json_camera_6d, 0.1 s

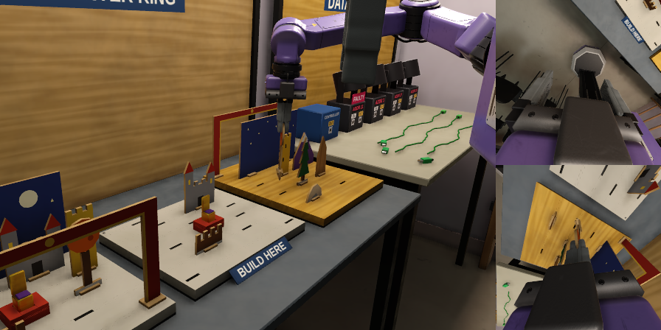R 87 -95 1049, -4 94 33, -100 -3 -1, 4. L 109 -101 428, -4 94 33, 19 -32 93, 94. Base. Camera 1283, 4 -94 -33
{"right": {"position": [0.087, -0.095, 1.049], "rotation": [0.000, 0.333, -0.943, -0.999, -0.035, -0.012], "gripper": 0.004}, "left": {"position": [0.109, -0.101, 0.428], "rotation": [-0.981, -0.097, 0.166, 0.188, -0.318, 0.929], "gripper": 0.094}, "base": [0.000, 0.000, 0.000]}

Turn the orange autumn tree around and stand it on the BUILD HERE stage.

{"right": {"position": [0.080, -0.097, 1.039], "rotation": [0.191, 0.334, -0.923, -0.981, 0.029, -0.192], "gripper": 0.000}, "left": {"position": [0.109, -0.101, 0.428], "rotation": [-0.981, -0.097, 0.166, 0.188, -0.318, 0.929], "gripper": 0.094}, "base": [0.000, 0.000, 0.000]}
